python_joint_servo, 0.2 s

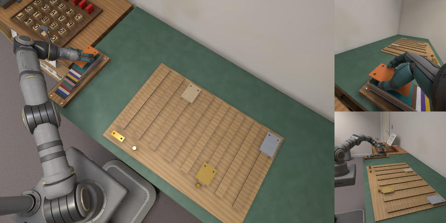R joints -52 68 19 38 107 -99 -17, 497 377 940, 67 -2 -74, 11 -99 12, 49, tips 14 8 104, 18 65 105, 4 73 105. Torso joints 512. Base. Camera 246 -186 1702, 30 17 -94, 58 -81 4
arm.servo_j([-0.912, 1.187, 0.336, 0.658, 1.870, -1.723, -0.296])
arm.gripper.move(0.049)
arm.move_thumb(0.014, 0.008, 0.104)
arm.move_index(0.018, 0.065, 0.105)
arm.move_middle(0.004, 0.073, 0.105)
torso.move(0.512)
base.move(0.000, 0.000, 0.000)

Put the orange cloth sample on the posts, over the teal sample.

arm.servo_j([-0.912, 1.195, 0.335, 0.658, 1.868, -1.718, -0.290])
arm.gripper.move(0.034)
arm.move_thumb(0.013, 0.015, 0.104)
arm.move_middle(0.004, 0.068, 0.105)
